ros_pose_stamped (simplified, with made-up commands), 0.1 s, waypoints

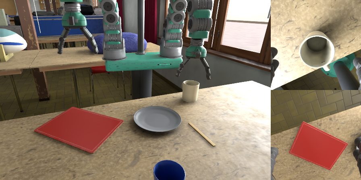R 608 -373 285, 0 0 -100, 7 100 0, 126, tips 0 -75 146, 12 74 147, -12 74 147. L 584 160 139, 0 0 -100, -34 -94 0, 126, tips 0 74 146, 12 -73 147, -12 -73 147. Camera 1395 -235 436, -91 12 -40, 13 99 -1
right_pose: {position: {x: 0.6080, y: -0.3728, z: 0.2848}, orientation: {x: 0.035, y: 0.999, z: 0.000, w: 0.000}}
right_gripper: {position: 0.1261}
right_thumb: {thumb_x: 0.0000, thumb_y: -0.0749, thumb_z: 0.1456}
right_index: {index_x: 0.0115, index_y: 0.0736, index_z: 0.1467}
right_middle: {middle_x: -0.0115, middle_y: 0.0736, middle_z: 0.1467}
left_pose: {position: {x: 0.5836, y: 0.1604, z: 0.1385}, orientation: {x: 0.985, y: -0.174, z: -0.001, w: 0.000}}
left_gripper: {position: 0.1261}
left_thumb: {thumb_x: 0.0000, thumb_y: 0.0743, thumb_z: 0.1456}
left_index: {index_x: 0.0115, index_y: -0.0731, index_z: 0.1467}
left_middle: {middle_x: -0.0115, middle_y: -0.0731, middle_z: 0.1467}

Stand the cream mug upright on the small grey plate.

right_pose: {position: {x: 0.6080, y: -0.3727, z: 0.2848}, orientation: {x: 0.035, y: 0.999, z: 0.000, w: 0.000}}
left_pose: {position: {x: 0.5831, y: 0.1602, z: 0.1154}, orientation: {x: 0.985, y: -0.174, z: -0.001, w: 0.000}}
left_gripper: {position: 0.1080}
left_thumb: {thumb_x: 0.0000, thumb_y: 0.0624, thumb_z: 0.1456}
left_index: {index_x: 0.0115, index_y: -0.0613, index_z: 0.1467}
left_middle: {middle_x: -0.0115, middle_y: -0.0613, middle_z: 0.1467}
